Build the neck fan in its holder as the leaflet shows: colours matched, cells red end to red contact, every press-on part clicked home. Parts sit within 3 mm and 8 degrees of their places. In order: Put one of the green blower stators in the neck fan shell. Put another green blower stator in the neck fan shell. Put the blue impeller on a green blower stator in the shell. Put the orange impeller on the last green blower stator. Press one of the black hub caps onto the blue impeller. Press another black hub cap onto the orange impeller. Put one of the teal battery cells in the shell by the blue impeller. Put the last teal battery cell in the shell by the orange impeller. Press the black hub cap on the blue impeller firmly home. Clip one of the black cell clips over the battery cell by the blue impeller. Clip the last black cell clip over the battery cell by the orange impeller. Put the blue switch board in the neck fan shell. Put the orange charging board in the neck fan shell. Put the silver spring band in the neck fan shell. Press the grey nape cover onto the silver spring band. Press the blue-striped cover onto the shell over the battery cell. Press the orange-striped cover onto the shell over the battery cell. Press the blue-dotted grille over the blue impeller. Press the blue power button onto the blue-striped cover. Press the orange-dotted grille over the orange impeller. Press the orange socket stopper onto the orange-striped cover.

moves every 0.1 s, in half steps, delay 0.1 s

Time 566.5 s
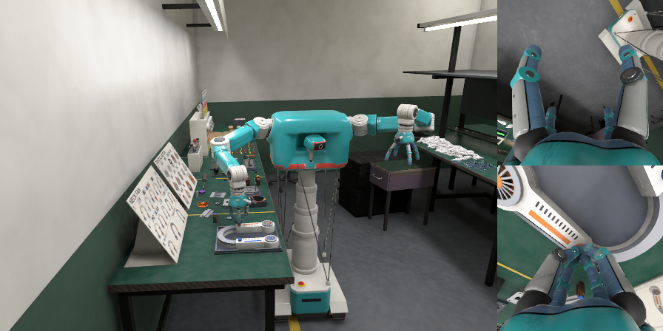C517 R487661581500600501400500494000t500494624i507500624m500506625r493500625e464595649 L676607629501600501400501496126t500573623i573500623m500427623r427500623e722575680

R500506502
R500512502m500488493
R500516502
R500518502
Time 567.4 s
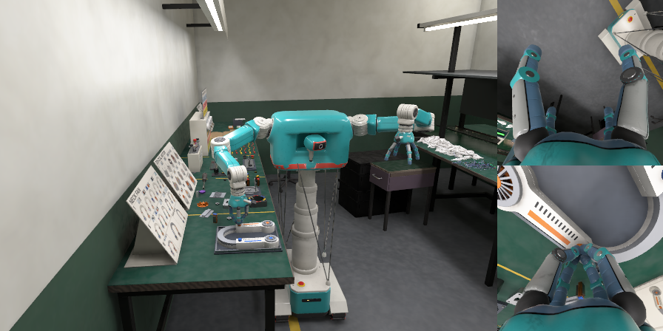C517 R487661581500600500400500494000t500494624i507500624m500507624r493500625e464596649 L676607629501600501400501496126t500573623i573500623m500427623r427500623e722575680

hold
R500516502t500508496i488500494m500488494r513500493
R500510502
R500506502
R500502502m500488493
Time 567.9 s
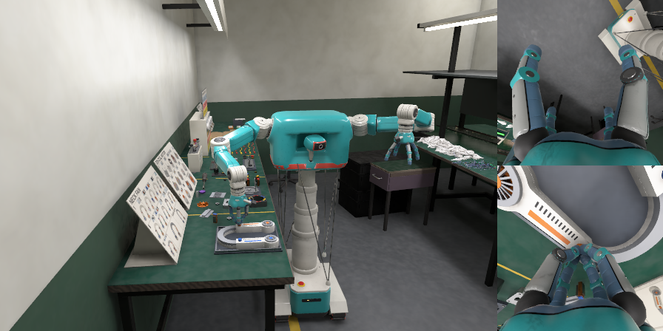C517 R487661581500600501400500494000t500494624i507500624m500506625r492500625e464596649 L676607629501600501400501496126t500573623i573500623m500427623r427500623e722575680

hold
Rt500509495i488500493r514500493
Ri487500492m500486492r515500492
Rt500511494i485500491m500485491r516500490
Ri484500490m500484490r517500489
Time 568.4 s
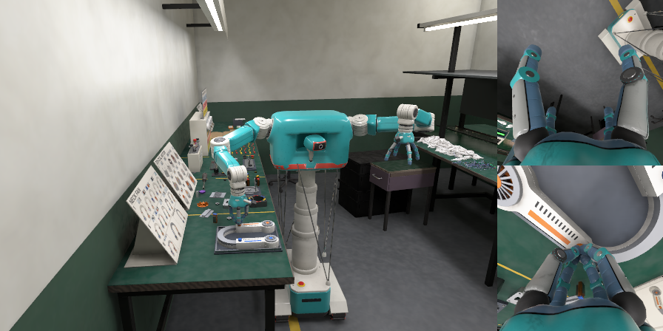C517 R487661581500600501400500494000t500494624i507500624m500506624r493500625e464595649 L676607629501600501400501496126t500573623i573500623m500427623r427500623e722575680

R500494502t500501499i495500497m500494497r507500496
R500482502t500470506i527500506m500527506r474500505
R500468502t500439502i558500502m500559502r442500502
R500460502t500439497i562500498m500563498r437500498
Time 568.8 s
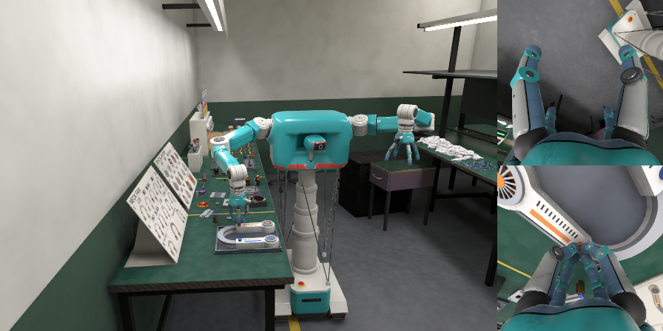C517 R487658581500600501400500494047t500467631i528500630m500527630r472500630e463594649 L676607629501600501400501496126t500573623i573500623m500427623r427500623e722575680

R500464502m500545493
R500474502
R500482502t500495498
R500488502
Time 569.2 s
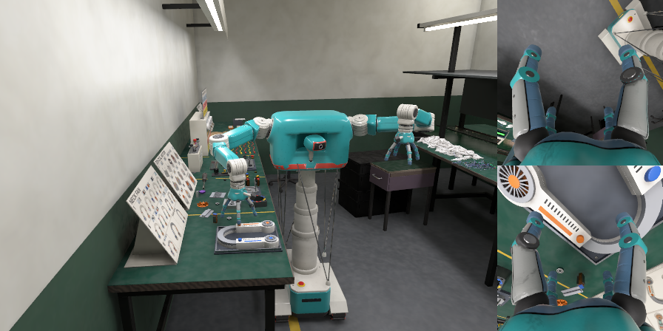C517 R487652581500600501400500494126t500428623i572500624m500572623r428500624e463591650 L676607629501600501400501496126t500573623i573500623m500427623r427500623e722575680

R500492502r499500499
R500494500
hold
hold
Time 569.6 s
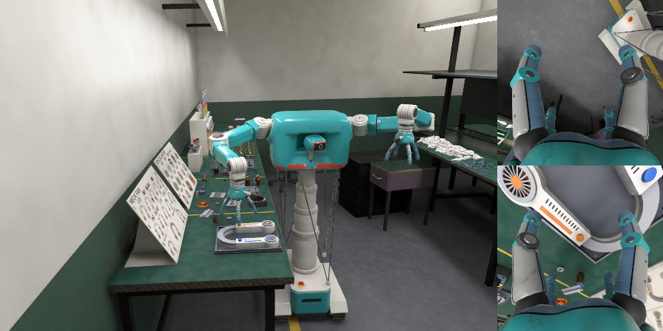C517 R487652581500600501400500494126t500427623i572500623m500572623r427500623e463591650 L676607629501600501400501496126t500573623i573500623m500427623r427500623e722575680

hold
R510486501
R522470498
R537454495
R547446496
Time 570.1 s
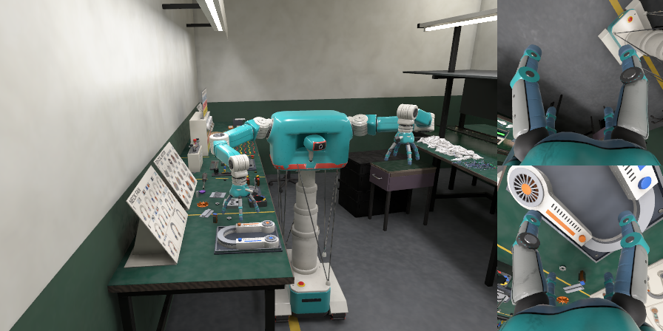C517 R491647581500600501400500494126t500427623i572500623m500572623r427500623e464589648 L676607629501600501400501496126t500573623i573500623m500427623r427500623e722575680

R551440495
R551438495
R549438493
R547442494
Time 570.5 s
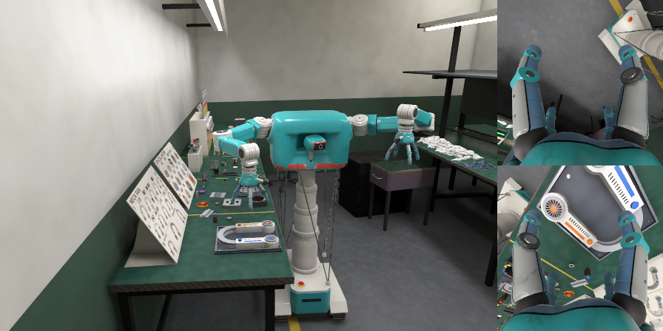C517 R502634579500600501400500494126t500427623i572500623m500572623r427500623e469584644 L676607629501600501400501496126t500573623i573500623m500427623r427500623e722575680

R539452496
R530464497
R518476500
R510484501
